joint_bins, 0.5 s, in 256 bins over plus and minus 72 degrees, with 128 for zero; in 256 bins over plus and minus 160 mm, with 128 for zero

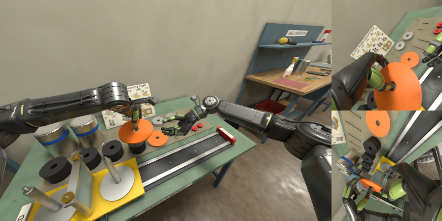R joints 88 37 -91 84 142 -62 106, 485 5 280, -26 96 8, -1 8 -100, 36, tips 15 21 124, 24 72 125, 6 72 125, -10 40 66, -21 39 59. L joints 102 41 -86 115 64 -88 77, 498 130 288, 4 1 -100, -100 -7 -4, 52, tips 14 -13 124, 24 -80 125, 6 -80 125, -10 -43 56, -22 -42 51. Torso joints 400. Base. Head 0 34. Camera 113 0 621, 82 0 -57, 0 -100 0

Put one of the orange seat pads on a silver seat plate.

128 127 128 126 128 127 127 97 128 128 128 128 128 128 128 128 128 128 128 128 128 128 128 128 127 128 127 128 128 127 99 128 128 128 128 128 128 128 128 128 128 128 128 128 128 128 128 60 197 128 128 128
